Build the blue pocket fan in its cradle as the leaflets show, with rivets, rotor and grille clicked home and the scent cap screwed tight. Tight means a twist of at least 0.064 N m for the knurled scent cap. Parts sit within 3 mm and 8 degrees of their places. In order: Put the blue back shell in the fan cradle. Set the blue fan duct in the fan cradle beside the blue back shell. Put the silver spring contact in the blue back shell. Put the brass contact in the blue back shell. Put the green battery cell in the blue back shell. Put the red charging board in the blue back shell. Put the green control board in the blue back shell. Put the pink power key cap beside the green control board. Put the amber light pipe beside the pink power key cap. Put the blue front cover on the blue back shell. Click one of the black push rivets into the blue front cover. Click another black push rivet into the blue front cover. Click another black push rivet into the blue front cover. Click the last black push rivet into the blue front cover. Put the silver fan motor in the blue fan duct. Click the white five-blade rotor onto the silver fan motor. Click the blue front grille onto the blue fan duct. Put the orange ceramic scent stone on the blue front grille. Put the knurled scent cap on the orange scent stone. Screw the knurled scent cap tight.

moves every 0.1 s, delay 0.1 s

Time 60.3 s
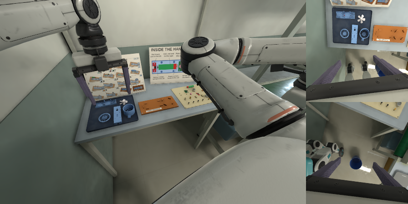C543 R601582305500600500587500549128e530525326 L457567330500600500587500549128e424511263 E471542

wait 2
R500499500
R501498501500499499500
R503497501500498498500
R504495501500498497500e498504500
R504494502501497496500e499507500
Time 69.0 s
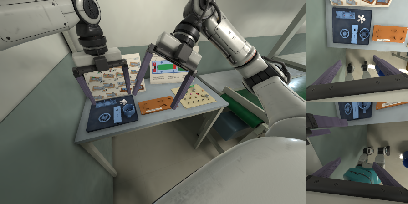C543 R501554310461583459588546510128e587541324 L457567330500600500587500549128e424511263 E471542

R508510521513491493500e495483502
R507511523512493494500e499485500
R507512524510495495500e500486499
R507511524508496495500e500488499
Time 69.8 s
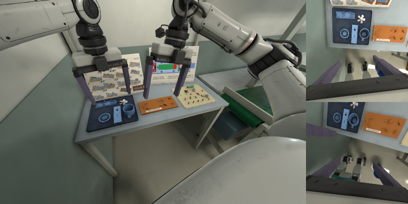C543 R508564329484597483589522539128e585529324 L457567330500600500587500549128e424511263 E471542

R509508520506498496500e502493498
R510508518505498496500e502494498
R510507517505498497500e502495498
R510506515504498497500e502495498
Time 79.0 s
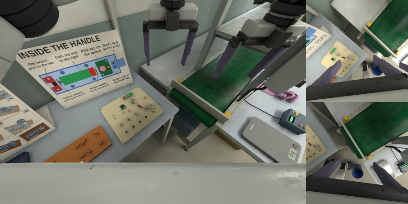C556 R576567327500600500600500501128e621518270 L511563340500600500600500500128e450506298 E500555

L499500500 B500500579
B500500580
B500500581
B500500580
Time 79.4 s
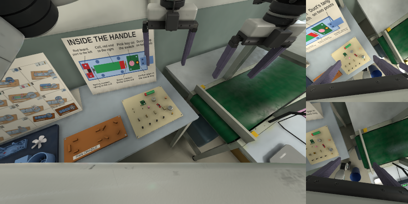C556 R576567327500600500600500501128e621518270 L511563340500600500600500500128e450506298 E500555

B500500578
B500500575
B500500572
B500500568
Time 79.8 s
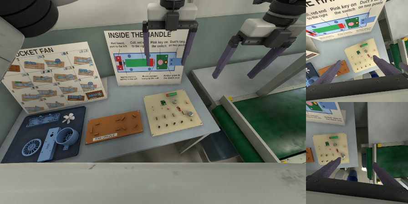C556 R576567327500600500600500501128e621518270 L511563340500600500600500500128e450506298 E500555

B500500563
B500500558
B500500551
R501500499 L501500499 B500500544
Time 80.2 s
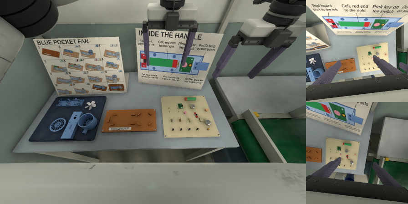C556 R576567327500600500600500501128e621518270 L511563340500600500600500500128e450506298 E500555

B500500536
B500500528
L501499500 B500500520
R501500500 B500500512
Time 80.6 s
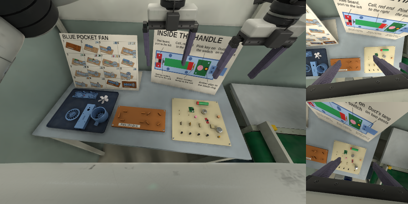C555 R576567327500600500600500501128e622518270 L511563340500600500600500500128e450506298 E500555

L501500500
hold
hold
hold
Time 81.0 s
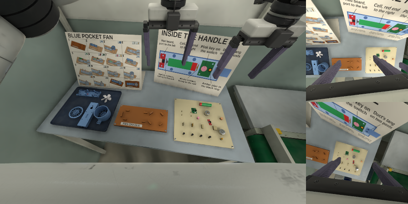C555 R576567327500600500600500501128e622518270 L512562340500600500600500500128e450506298 E500555

R497502496500501500460 L495499500500498500460
R494505490500501500460 L490498501500496500460
R490511483500502500460 L480498502500493500460
R485517475500503500500 L469501503500489500500
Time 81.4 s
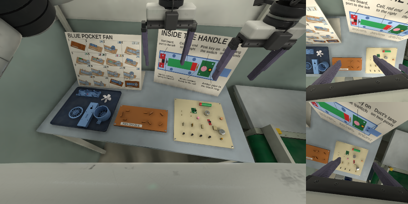C555 R575568324500600500600500500128e622518269 L509562340500600500600500503128e448506298 E500555

R480526467500504500460 L457505504500485500500
R477533463500505500460 L448509504499481500460e453500498
R477541463499505500460 L442511505499479500465e450500494
R479546465499505501467 L439513506500478500500e450503492
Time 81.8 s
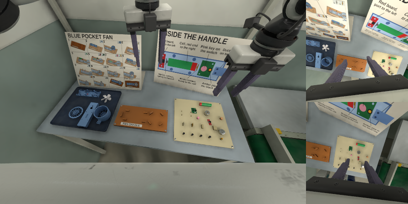C555 R567579311501600501600499494049e625522265 L492564342500600500597500526071e431505298 E500555

R482550470499504501500 L437515506499477500500e451506489
R486551477499503501500 L437517505499477500500
R491546485 L438518505499478501500
R495538492500501500500 L439519506500478501500
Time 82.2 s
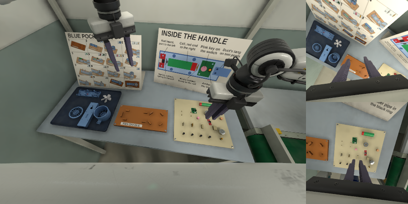C555 R559601298500600500599500487016e626529266 L464571344501600500582499557054e409508293 E500555

R498526497e499507503 L440520506500478501500e466511483
R499515499e500502501 L439523505500478500500e470511484
R500506500 L441525505500478500500e472513483
L442527505500479501500e477513485
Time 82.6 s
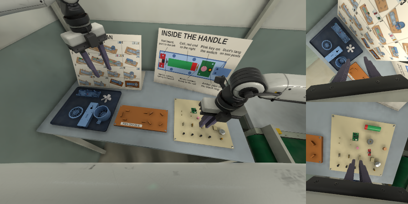C555 R557614296500600500599500487016e625533267 L437580347501600500558500582054e393513285 E500555

L443530505500479501500e481514487
L446533505500480500500e484516489
L451537505500482500500e488517492
L458540504500485501500e492517495
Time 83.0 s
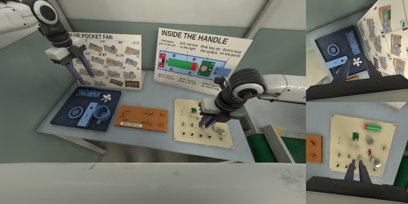C555 R557614296500600500599500486016e625533267 L412593349501600500529500596054e384520279 E500555

L470538503500489501500e496515498
L481533502501493501500
L491524501501497500500
L497516500
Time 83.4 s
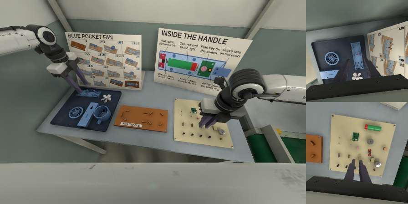C555 R557614296500600500599500486016e625533267 L398610350500600500511500599054e382527278 E500555

L500507500
hold
hold
hold
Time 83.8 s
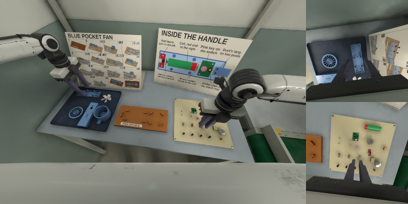C555 R557614296500600500599500486016e625533267 L397614350500600500511500599054e382529278 E500555

hold
L500504501
L500507502
L500511502
L499514501
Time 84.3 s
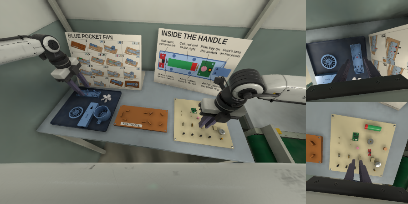C555 R557614296500600500599500486016e625533267 L397616350500600500511500599054e382530279 E500555

L499513500
L500508500
L500504500
hold
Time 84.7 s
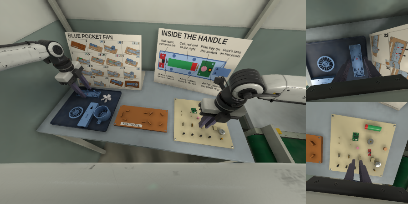C555 R557614296500600500599500487016e625533267 L397621351500600500511500599054e383532280 E500555

hold
hold
L500500500500500500479
hold
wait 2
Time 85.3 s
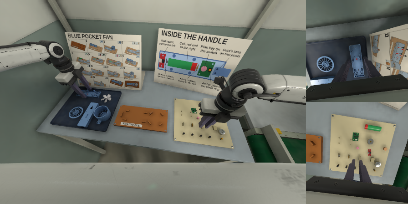C555 R557614296500600500599500486016e625533267 L397621351500600500511500599052e383532280 E500555

hold
hold
L500497500
L500493500500500500494
L502489499500503500500
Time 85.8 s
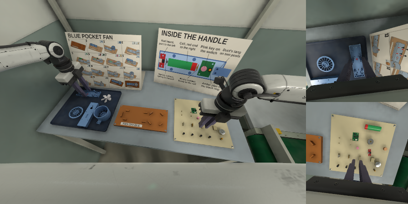C555 R557614296500600500599500486016e625533267 L397621351500600500511500599037e383532280 E500555

L505485497500506500500
L510483495500512500500
L517483492500519500500e498490498
L524485489499526500500e499490498
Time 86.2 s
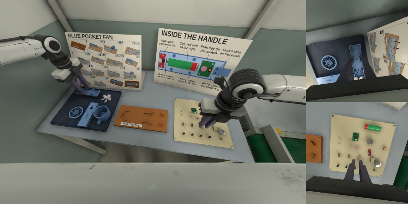C555 R557614296500600500599500486016e625533267 L399614349500600500521500598037e381530278 E500555

L529487486499532500500e499492498
L532490485500535500500e499493498
L533492484500537500500
L534493484499539499500
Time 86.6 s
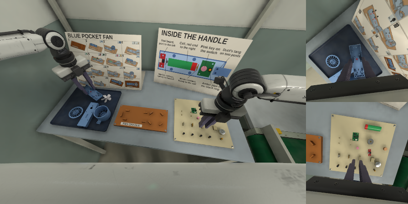C555 R557614296500600500599500486016e625533267 L411609344500600500563500578037e381525277 E500555

L535495483499539499500
L535496483499539500500
L535497483500539500500e507496507
L535498483500539500500e507496507
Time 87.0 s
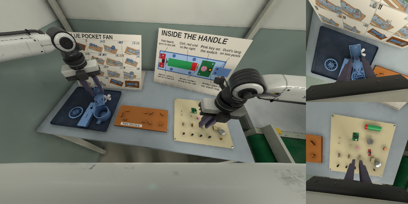C555 R557614296500600500599500486016e625533267 L427606337500600500596500528037e382525278 E500555

R500501500 L535498483499538500500e509498509
L535500483499538499500e511498510
L535501484499539499500e511498510
L534501484500539500500e514499512
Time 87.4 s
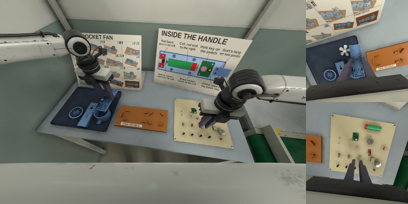C555 R557614296500600500599500486016e625533267 L442605329500600500595500469037e386523282 E500555

L534501483500539500500e516499513
L535503483500539499500e517500513
L535504484500539499500
L534506484500538500500
